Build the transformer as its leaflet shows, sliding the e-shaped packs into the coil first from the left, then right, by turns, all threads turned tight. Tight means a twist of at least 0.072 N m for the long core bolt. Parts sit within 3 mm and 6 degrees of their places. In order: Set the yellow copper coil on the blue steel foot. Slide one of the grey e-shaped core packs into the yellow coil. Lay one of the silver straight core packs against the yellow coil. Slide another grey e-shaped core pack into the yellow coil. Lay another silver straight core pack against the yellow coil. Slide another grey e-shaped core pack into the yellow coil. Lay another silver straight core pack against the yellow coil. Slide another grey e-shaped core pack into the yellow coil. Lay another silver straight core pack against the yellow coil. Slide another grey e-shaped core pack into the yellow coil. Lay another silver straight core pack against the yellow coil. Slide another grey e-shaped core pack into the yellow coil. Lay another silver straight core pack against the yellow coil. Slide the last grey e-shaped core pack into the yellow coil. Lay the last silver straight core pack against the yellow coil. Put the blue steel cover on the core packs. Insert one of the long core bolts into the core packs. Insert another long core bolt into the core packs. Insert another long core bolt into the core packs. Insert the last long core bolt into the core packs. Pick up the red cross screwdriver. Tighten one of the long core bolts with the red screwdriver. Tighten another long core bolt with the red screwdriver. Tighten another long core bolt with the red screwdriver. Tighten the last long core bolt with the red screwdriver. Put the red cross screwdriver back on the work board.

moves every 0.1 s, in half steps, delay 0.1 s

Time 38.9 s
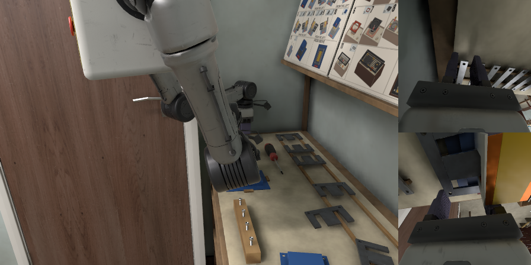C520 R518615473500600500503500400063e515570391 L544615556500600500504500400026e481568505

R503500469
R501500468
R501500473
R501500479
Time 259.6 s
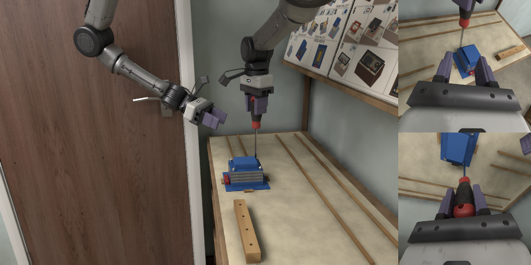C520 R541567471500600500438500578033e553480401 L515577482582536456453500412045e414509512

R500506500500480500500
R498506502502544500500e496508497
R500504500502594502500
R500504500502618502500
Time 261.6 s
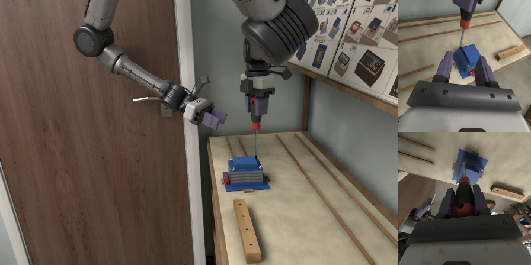C520 R541567470500600500531500405033e532507390 L515577482582536456453500412045e414509513

R500504500502624502500
R500504500502624502500
R498504500502616502500
R498504500502576502500e471516502
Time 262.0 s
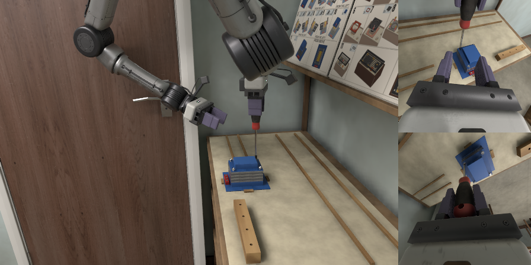C520 R541567470500600500447500415033e523513391 L515577482582536456453500412045e414509512

R498504498502532502500
hold
hold
R498500500500490500500
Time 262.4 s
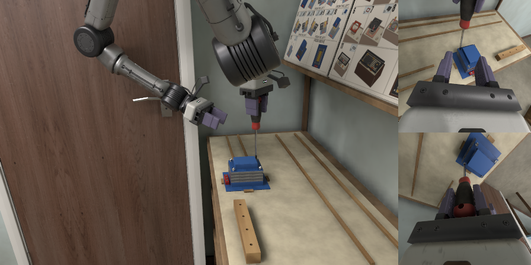C520 R541567470500600500430500429033e522514391 L515577482582536456453500412045e414509512

R498496500500472502500
R500496500502436502500
R500496500502404502500
R500498500500386500500e549470497
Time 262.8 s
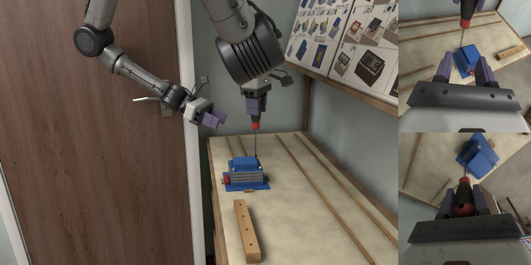C520 R541567470500600501456500410033e527511390 L515577482582536456453500412045e414509512

R502500500500382500500
R504500499500382500500
R502500500500382500500
R500500500500382500500e540464506
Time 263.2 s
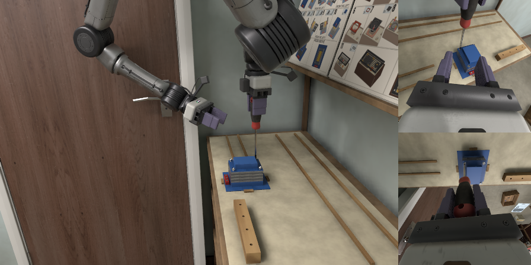C520 R541567470500600500538501408033e536505390 L515577482582536456453500412045e414509512

R500500502500382500500
R500498502500382500500
R500498502500382500500
R500500502502382500500e531464512
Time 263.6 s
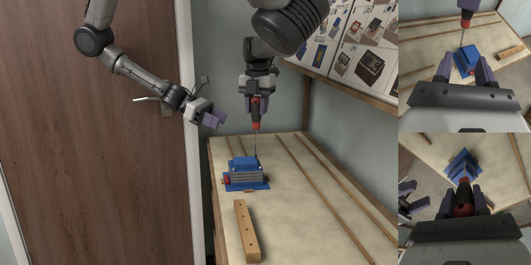C520 R541567470500600500595500468033e543498392 L515577482582536456453500412045e414509512

R502500500502382500500
R500500502502382500500
R498500502500380500500
R497500504500382498500
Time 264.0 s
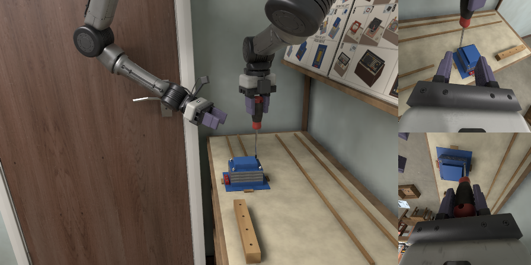C520 R541567470499600500586500551033e548491395 L515577482582536456453500412045e414509512

R498500502502382500500
R500500502502382500500e518466517
R498498502502382500500
R498498502502380500500
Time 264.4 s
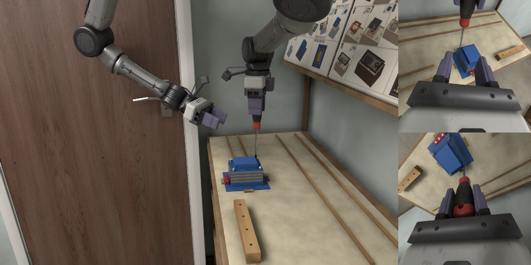C520 R541567471500600500518500598033e551484398 L515577482582536456453500412045e414509512

R498500502502382500500
R500500500502382500500
R498500500502390500500
R498504500500428500500
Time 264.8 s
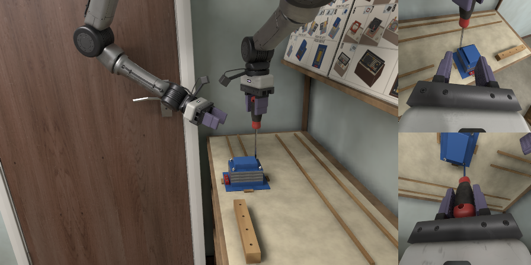C520 R541567471499600500438500578033e553480401 L515577482582536456453500412045e414509512

R498506502500480500500e494510499
R498506502500542500500
R500504500502590502500
R500504500502612502500
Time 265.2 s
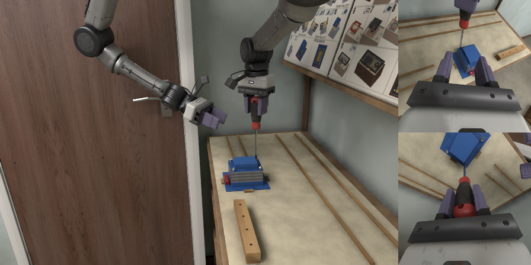C520 R541567471501600499437501578033e551483400 L515577482582536456453500412045e414509512

R500504500502618502500
R500504500502618502500
R502504500502618502500
R500504500502618502500
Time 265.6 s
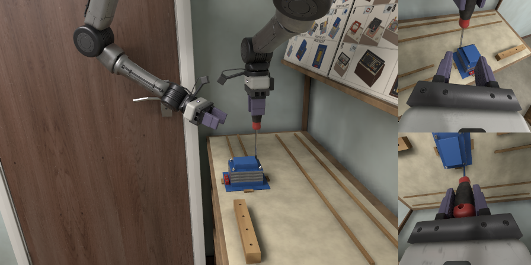C520 R541567471500600500515500599033e548489396 L515577482582536456453500412045e414509512

R500504500502620500500
R500504500502620500500
R502504500502620502500
R502504498502618502500e478532487
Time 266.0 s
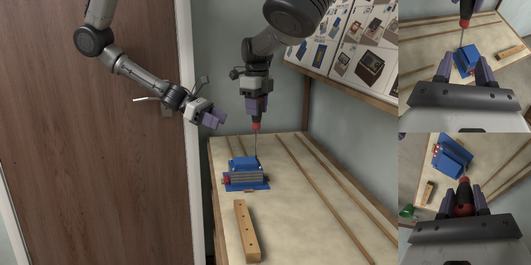C520 R541567471500600499584500555033e544496393 L515577482582536456453500412045e414509512

R500504498502610500500
R500504498502572500500
R500504500502530500500
R502504500502508502500
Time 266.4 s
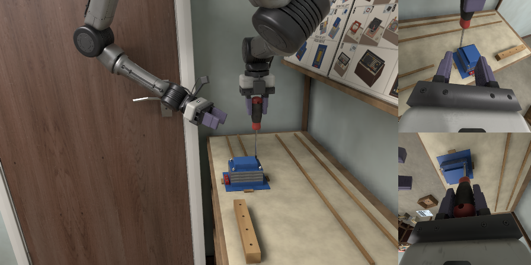C520 R541567470500600500600500496033e541500392 L515577482582536456453500412045e414509513

hold
R500504500502510500500
R498504498502548500500
R498504498502590500500
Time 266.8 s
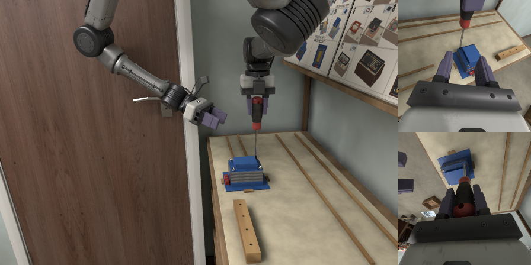C520 R541567470500600499599500490033e539501391 L515577482582536456453500412045e414509512

R500504498502614500500
R500504500502618502500e464530495
R500504500502618502500
R500504500500620500500
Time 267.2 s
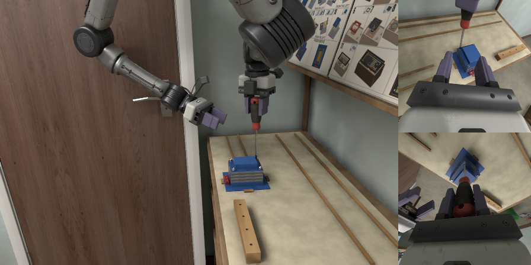C520 R541567470500600500564500423033e532507390 L515577482582536456453500412045e414509512

R498504498502620500500
R500504498502620502500e456530500
R500504498502620502500
R498504500502616502500
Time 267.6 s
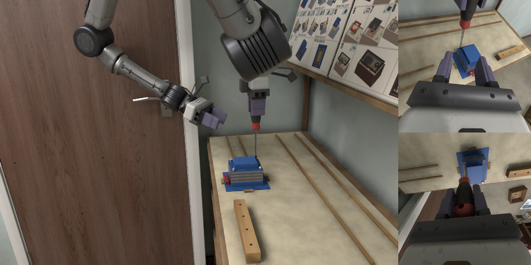C520 R541567470500600500486500401033e523513391 L515577482582536456453500412045e414509513

R498504500500592500500
R498504500502564502500
R500504498502536502500
hold
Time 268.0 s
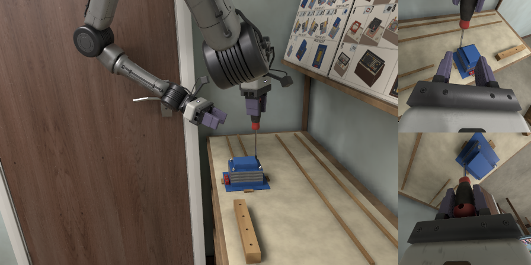C520 R541567470500600500436500423033e516516393 L515577482582536456453500412045e414509513

hold
R498504500500520502500e498502500
R498504500500532502500
R498504500502536502500
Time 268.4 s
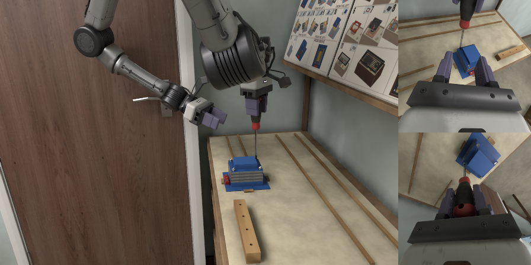C520 R541567470500600500429500429033e516517393 L516577482582536456453500412045e414509513

R498504498502532500500
hold
R500504500502510502500
hold
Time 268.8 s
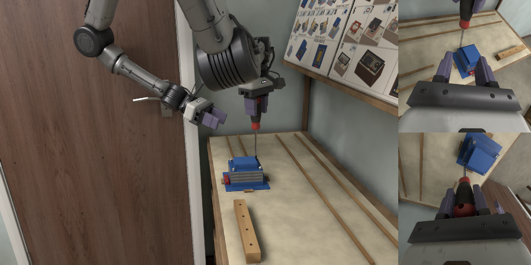C520 R541567470500600500420500440033e514517393 L515577482582536456453500412045e414509513

hold
R498504498502498500500
R498502498502492500500
R498490500502492502500
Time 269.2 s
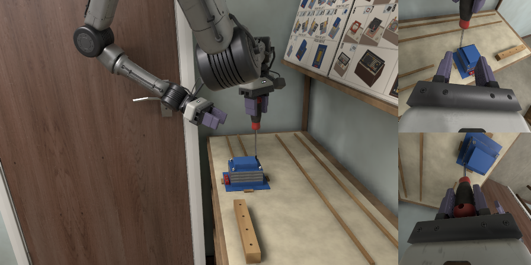C520 R541567470500600500421500439033e514517393 L515577482582536456453500412045e414509513

R500478500500490502500
R500466500500456500500
R503466496500414500500e551480483
R504476488500392500500e562474474
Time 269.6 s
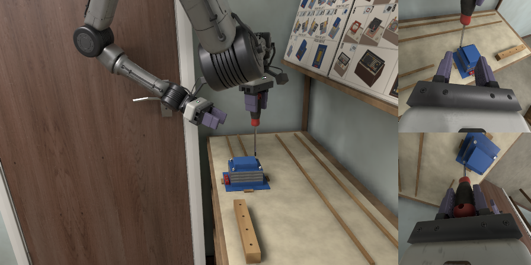C520 R540563470500600501437500422033e520515391 L515577482582536456453500412045e414509513

R505492480500390500500
R502500472500388500500
R503500468500388500500
R505500464500388500500e554470461
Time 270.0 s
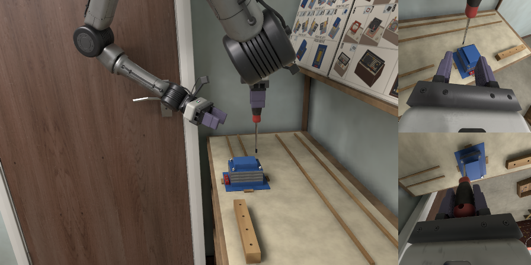C520 R541561466500600500513500401033e531511384 L515577482582536456453500412045e414509513

R503500464500388500500e554466463
R503500466500388500500e551466467
R501500468500390500500e546466472
R500498472500390500500e546464478
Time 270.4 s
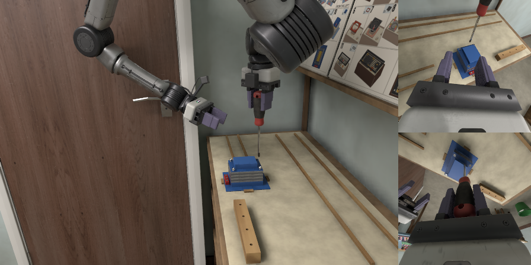C520 R541561459500600500581500441033e541503377 L515577482582536456453500412045e414509512

R501498478500388500500e542460486
R500500488500388500500
R501500496500388500500
R498500500500388500500
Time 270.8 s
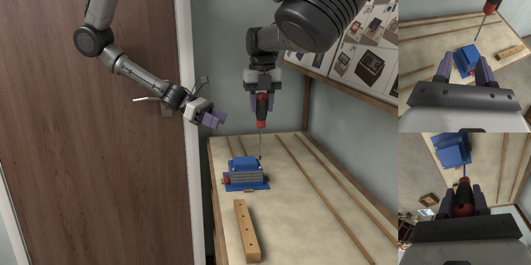C520 R541561455500600500598500518033e549495375 L515577482582536456453500412045e414509512

R500498500500388500500
R498498500500388500500
R498500500500388500500e527458520
R498504500502388500500
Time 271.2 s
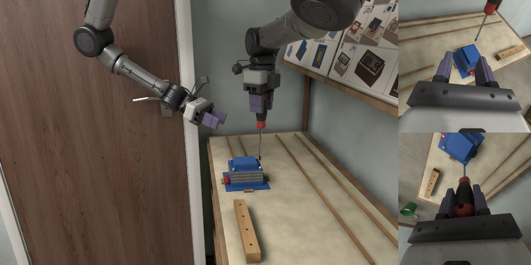C520 R541561455499600500555500584033e555487379 L515577482582536456453500412045e414509512

R500506500502396500500
R500512500500434500500
R500514500500474500500
R500510500
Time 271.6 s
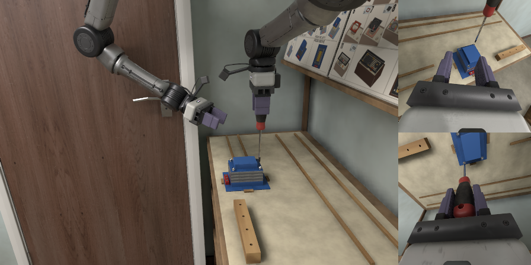C520 R541563455499600500498500600033e557484381 L515577482582536456453500412045e414509513

hold
R500500500500500498500
hold
hold
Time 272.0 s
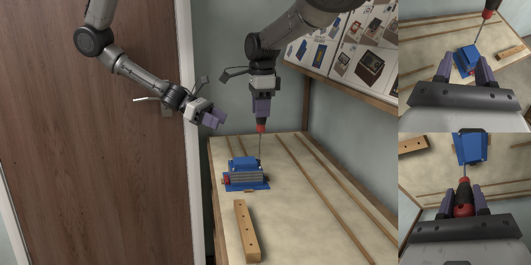C520 R541564454500600500497500600033e557484381 L515577482582536456453500412045e414509513

R502504500500492500500
R502510500500484500500
R500516498500486500500
R500516498500502500500
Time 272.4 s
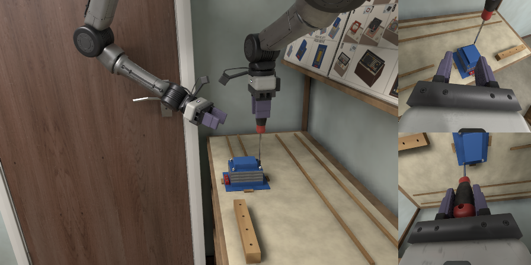C520 R541565455500600500490500600033e557484382 L515577482582536456453500412045e414509513

R500510500500546500500
R498506502500588502500
R498504502500610500500e478536485
R498504500500616502500
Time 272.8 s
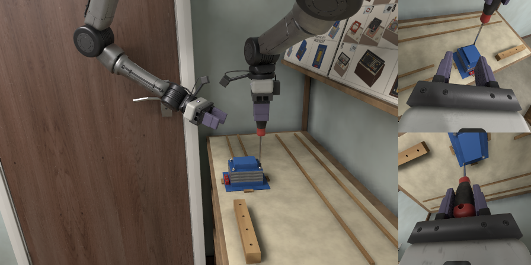C520 R541566455500600500530500595033e553489380 L515577482582536456453500412045e414509513

R500504500502616502500
R500504500502616502500
R498504500502616500500
R498504500502618500500e466538485
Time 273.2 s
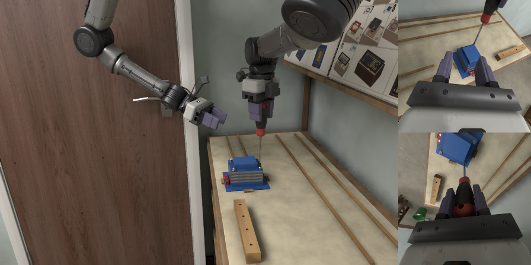C520 R541566455500600500591500542033e547498376 L515577482582536456453500412045e414509513

R500504500502618502500
R500504500502616502500
R498504500502616500500
R498504500502618500500
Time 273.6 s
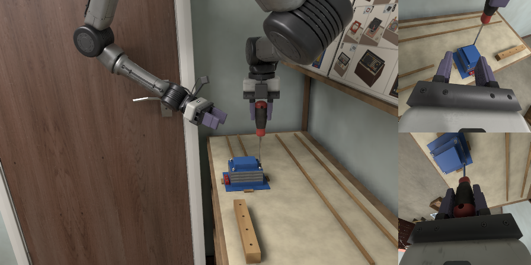C520 R541567455501600499592499461033e539506374 L515577482582536456453500412045e414509512

R500504500502616502500e454538494
R500504500502616502500
R500504500502616500500
R498504500502616500500e445534502
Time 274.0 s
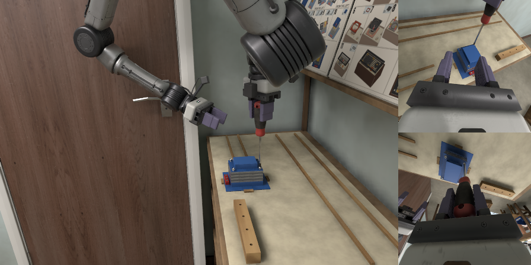C520 R541567454500600499533499406033e529514374 L515577482582536456453500412045e414509513

R500504500502616500500
R500504500502618500500
R498504500502618500500e439528514
R498504500502610500500
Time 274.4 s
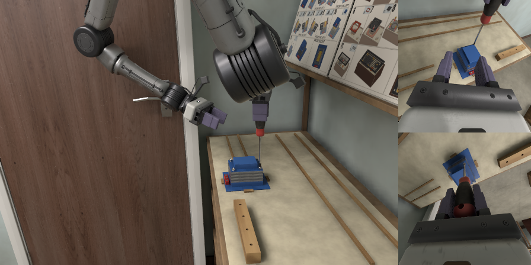C520 R541567454500600500452500412033e517520376 L515577482582536456453500412045e414509513

R500504500502570502500
hold
hold
hold
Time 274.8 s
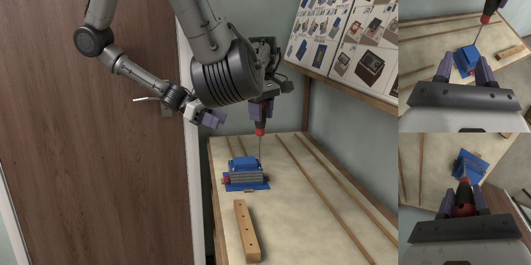C520 R541567454500600500421500439033e512521378 L515577482582536456453500412045e414509512

R498500500500490500500
R498496500500472500500
R500496500502434500500
R500496500500402502500e557476482
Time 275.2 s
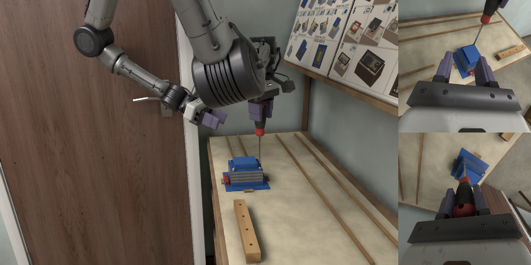C520 R541566454500600500430500428033e516520377 L515577482582536456453500412045e414509513

R500496500500386502500
R502498500500382500500
R500500500500382500500
R502500500500382500500e559462494
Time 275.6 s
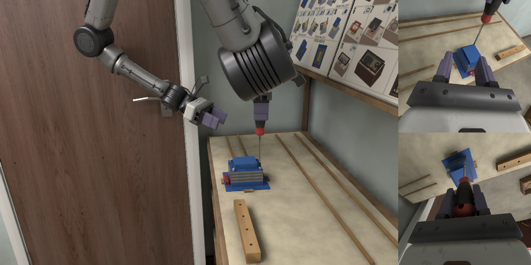C520 R541566454500600500505500400033e528514374 L515577482582536456453500412045e414509513

R502500500500382502500
R502498500500382500500
R500500500500382500500
R500500500500382500500e548458507
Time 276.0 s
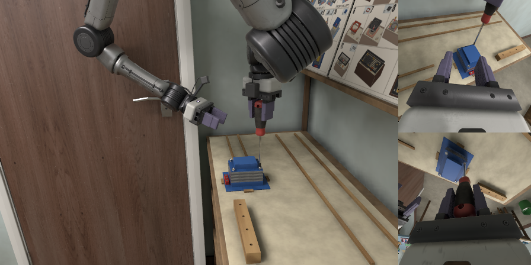C520 R541566454500600500579500438033e539506374 L515577482582536456453500412045e414509512

R500498500500382500500
R500498502500382500500
R500500502500382502500
R500500500500382502500
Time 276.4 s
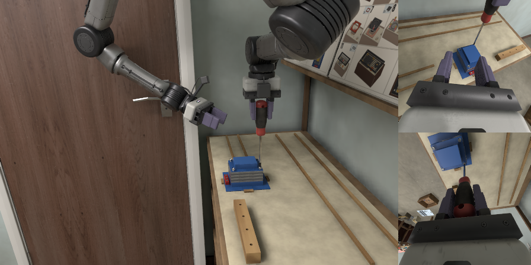C520 R541566454500600500598500519033e547498376 L515577482582536456453500412045e414509512

R500498500500382500500e534456517
R498498502502382500500
R500500502500382500500
R500500500500382500500
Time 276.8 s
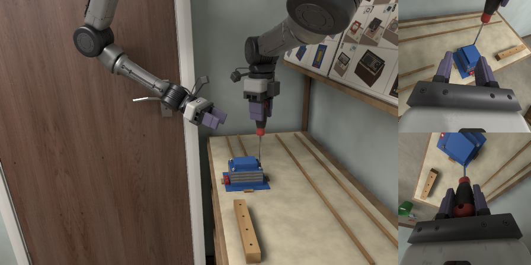C520 R541566455500600500550500587033e554489380 L515577482582536456453500412045e414509512

R498500500500382500500
R498498500500382500500
R500500500500382500500e519460525
R500500500500390500500
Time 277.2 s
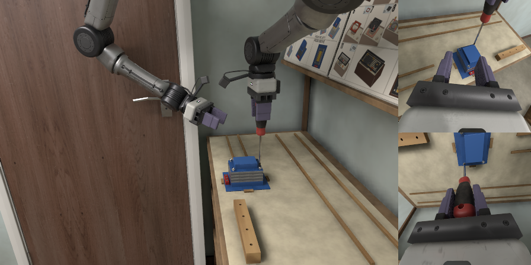C520 R541566455500600500468500595033e558481385 L515577482582536456453500412045e414509512

R500502500500428500500
R498506500500480500500
R498506500500544500500
R500502500502594500500
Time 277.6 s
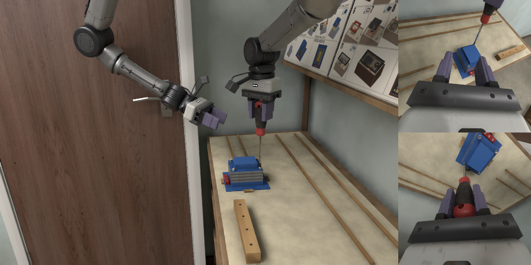C520 R541567455500600500435501576033e558480386 L515577482582536456453500412045e414509512

R500502500502618502500e485536476
R500502500502622502500
R500502502500622502500
R500504500500624500500
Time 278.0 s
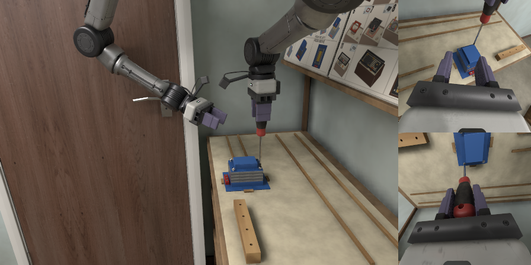C520 R541567455500600500511500599033e555487381 L515577482582536456453500412045e414509513

R500504500502624502500
R500502498502622502500
R500502500502622500500e470540482
R500502500502622500500
